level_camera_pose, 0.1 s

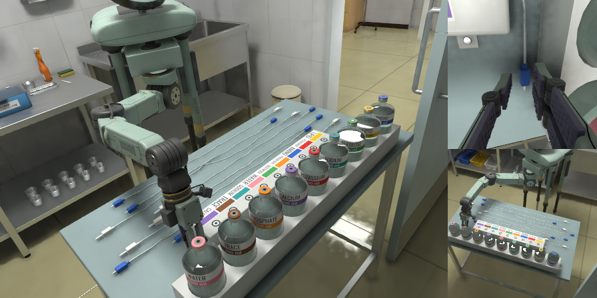R -139 609 525, 11 97 -23, 67 -24 -70, 26. Base. Camera 666, -6 53 84, 99 12 0
R465652381511597477567476430026 B500500500

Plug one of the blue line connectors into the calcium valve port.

R466657379
